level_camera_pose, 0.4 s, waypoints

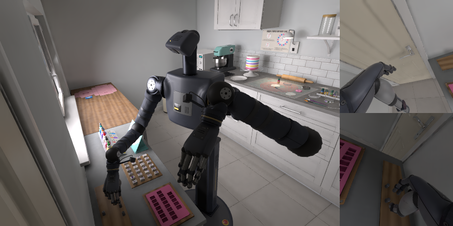R -319 791 681, 0 100 0, 2 0 -100, 30, tips 15 24 125, 24 69 126, 6 69 125, -10 40 66, -22 39 60. L 44 386 424, 0 100 0, 67 0 74, 96, tips 15 12 123, 21 -106 124, 4 -106 125, -13 -107 122, -28 -104 102. Base. Camera 860, -3 44 90, 100 7 0
R420698420500600500502500400030t500500500i500500500m500500500r500500500l500500500 L511596356500600500567500574096t500500500i500500500m500500500r500500500l500500500 B500500500

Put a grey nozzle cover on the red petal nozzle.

R420707420500600500502500400011t500510500i500489500m500491501 L511597356
